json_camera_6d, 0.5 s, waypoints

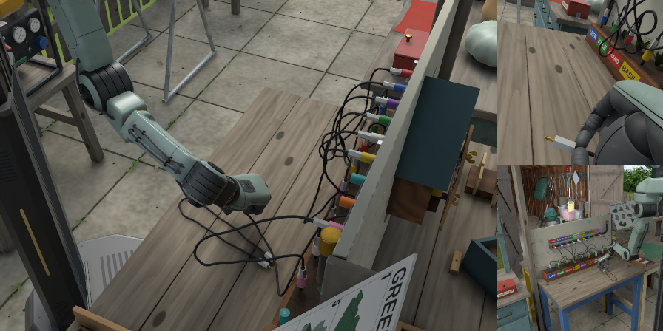R -20 100 1279, -15 53 84, 87 -32 36, 0, tips 22 43 129, 25 61 131, 8 53 76, -14 51 68. Base. Camera 980, 0 -74 -68
{"arm": {"position": [-0.020, 0.100, 1.279], "rotation": [-0.461, -0.786, 0.412, 0.875, -0.325, 0.359], "gripper": 0.000, "thumb": [0.022, 0.043, 0.129], "index": [0.025, 0.061, 0.131], "middle": [0.008, 0.053, 0.076], "ring": [-0.014, 0.051, 0.068]}, "base": [0.000, 0.000, 0.000]}

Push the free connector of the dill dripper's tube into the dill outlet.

{"arm": {"position": [-0.042, 0.082, 1.248], "rotation": [-0.172, -0.875, 0.452, 0.962, -0.050, 0.269], "gripper": 0.000, "thumb": [0.026, 0.069, 0.113], "index": [0.031, 0.038, 0.112], "middle": [0.008, 0.053, 0.076], "ring": [-0.014, 0.052, 0.068]}, "base": [0.000, 0.000, 0.001]}
